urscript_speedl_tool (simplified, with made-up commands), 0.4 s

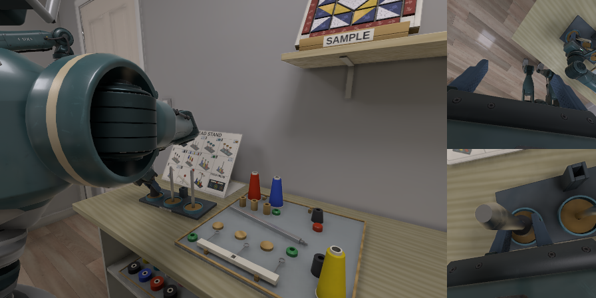R -297 359 860, 29 82 50, 86 0 -51, 35. L -581 -15 846, 0 100 0, 98 0 -20, 110. Base. Camera 1217, 0 22 98, 100 1 0

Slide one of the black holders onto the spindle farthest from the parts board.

right: speedl(in_tool([-0.008, -0.001, 0.011, 0.00, -0.03, 0.00]), a=5)
right: rq_move(255)
left: speedl(in_tool([0.000, 0.000, 0.000, 0.00, 0.00, 0.00]), a=5)
left: rq_move(0)
set_base([0.000, 0.000, 0.000])
